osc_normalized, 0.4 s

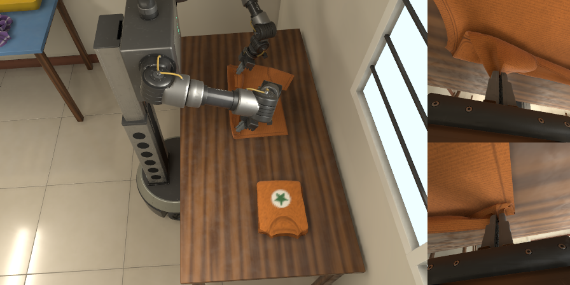R 369 -117 40, -55 0 -84, 1 -100 0, 3. L 398 214 82, -47 0 -88, 0 -100 0, 3. Base. Camera 260 -1057 1427, -1 53 -85, 100 -5 -4

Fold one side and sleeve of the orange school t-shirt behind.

[-0.138, 0.002, 0.001, 0.000, 0.000, 0.000, 0.94, -0.138, 0.002, 0.003, 0.000, 0.000, 0.000, 0.94, 0.149, 0.000, 0.000]
